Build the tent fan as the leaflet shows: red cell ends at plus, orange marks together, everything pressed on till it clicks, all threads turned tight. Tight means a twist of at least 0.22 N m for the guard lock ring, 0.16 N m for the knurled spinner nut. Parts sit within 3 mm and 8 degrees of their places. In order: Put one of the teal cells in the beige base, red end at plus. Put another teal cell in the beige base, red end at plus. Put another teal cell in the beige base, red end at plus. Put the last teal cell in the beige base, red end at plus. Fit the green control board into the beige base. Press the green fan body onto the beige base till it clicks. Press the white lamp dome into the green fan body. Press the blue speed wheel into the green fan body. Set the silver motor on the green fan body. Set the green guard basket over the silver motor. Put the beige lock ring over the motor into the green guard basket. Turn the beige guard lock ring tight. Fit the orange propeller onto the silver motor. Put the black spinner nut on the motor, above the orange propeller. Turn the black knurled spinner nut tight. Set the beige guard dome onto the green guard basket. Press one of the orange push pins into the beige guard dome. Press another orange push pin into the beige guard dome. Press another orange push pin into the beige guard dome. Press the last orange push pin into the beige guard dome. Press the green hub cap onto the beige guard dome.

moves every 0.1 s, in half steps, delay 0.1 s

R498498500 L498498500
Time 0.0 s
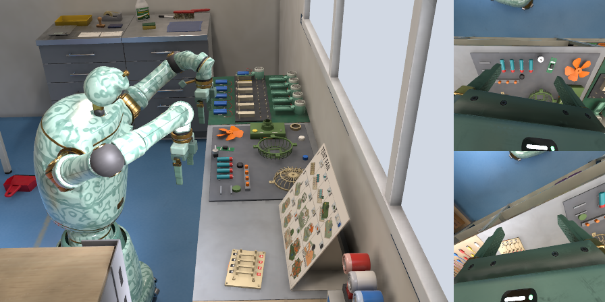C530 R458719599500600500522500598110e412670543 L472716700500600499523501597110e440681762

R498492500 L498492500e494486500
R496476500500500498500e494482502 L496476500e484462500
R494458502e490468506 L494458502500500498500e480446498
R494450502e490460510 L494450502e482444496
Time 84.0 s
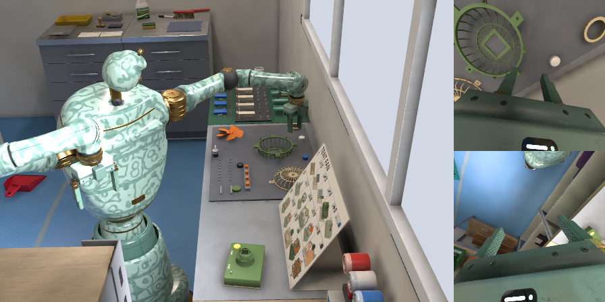C530 R399707549500600500572500570110e330667534 L567750730499600500574501568048e496695742

L534542559500466498500
L525552541502470498500
L515546521502480498500
L505534507
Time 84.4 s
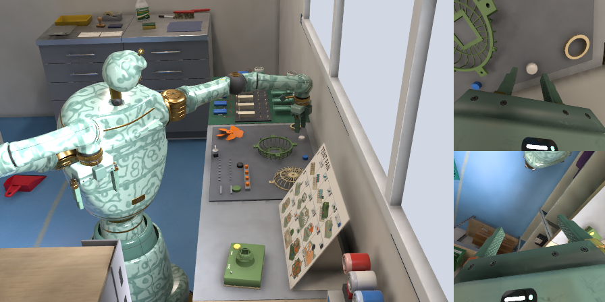C530 R399707549500600500572500570110e330667534 L574759743499600499554501584048e503698735

L500518502
L500506498500500500500
hold
hold
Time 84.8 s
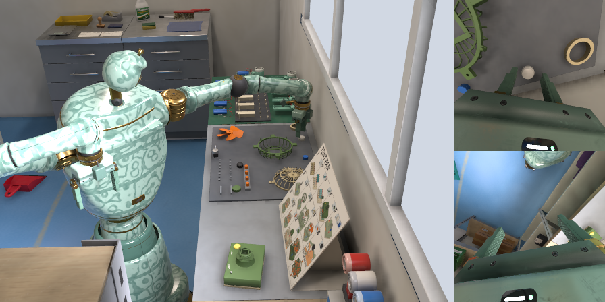C530 R399707549500600500572500570110e330667534 L575764744500600500551500586048e504699733

hold
hold
L502502498
L507508495500500498500
L507520495
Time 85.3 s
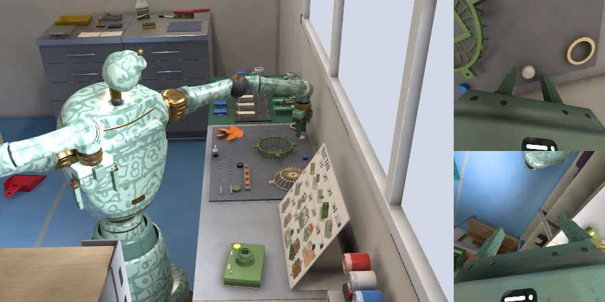C530 R399707549500600500572500570110e330667534 L575764744500600500551500586048e505699732

L502526498
L502524498
L500516500
hold
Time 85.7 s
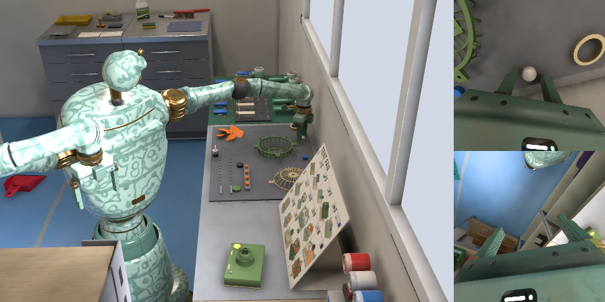C530 R399707549500600500572500570110e330667534 L576769743500600500550500586048e506701730

hold
L500500500
hold
L500500500500500500460
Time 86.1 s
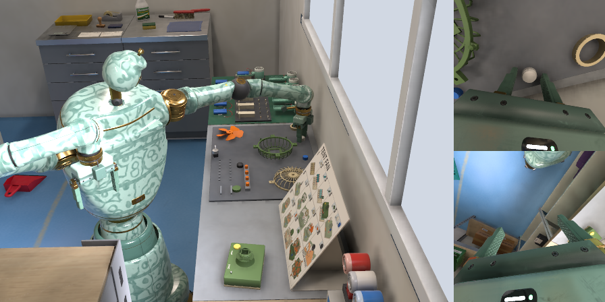C530 R399707549500600500572500570110e330667534 L576770743500600500551500586048e506701730

L500498500500500500460
L500498500500500500460
L500498500500500500490
L498496500500500500490
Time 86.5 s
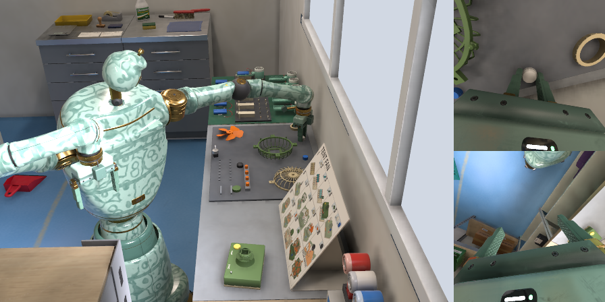C530 R399707549500600500572500570110e330667534 L576770743500600500550500586029e506701730

L498484500500500500490
L498470498
L494448487500510500500
L487432473500522500500
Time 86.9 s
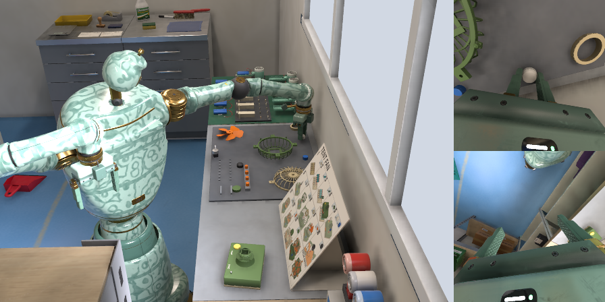C530 R399707549500600500572500570110e330667534 L576767743500600500551500586029e506700731

L478432453500530500500
L471444434500534502500
L467458421500536502500
L465470414500538502500e484500520
